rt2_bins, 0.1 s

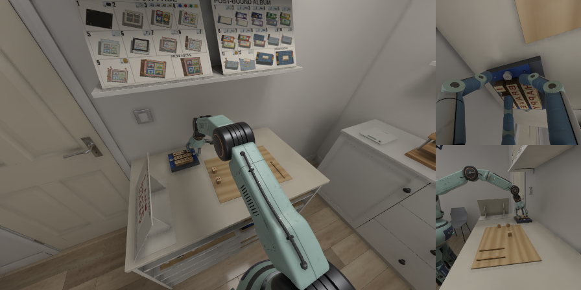R 739 47 81, 32 13 -94, -58 81 -9, 51, tips 0 -40 147, 26 15 147, -26 15 147. Base. Camera 47 178 722, 70 -29 -65, -39 -92 0

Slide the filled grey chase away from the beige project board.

0 133 120 126 137 133 108 189 128 131 128 126 127 128 127 128 128 128 128 128
